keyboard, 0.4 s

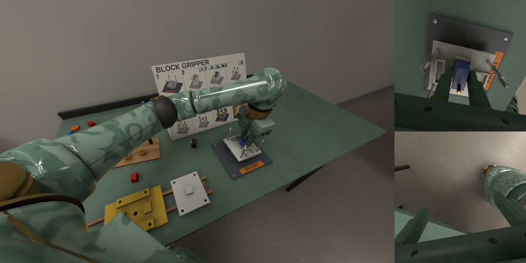R 438 247 -9, 0 100 1, -52 1 -85, 110. L 180 371 318, 0 100 -1, 38 0 -93, 26. Base. Head 29 46. Camera 445, 0 72 70, 100 0 0

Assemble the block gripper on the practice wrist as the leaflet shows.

L> r52
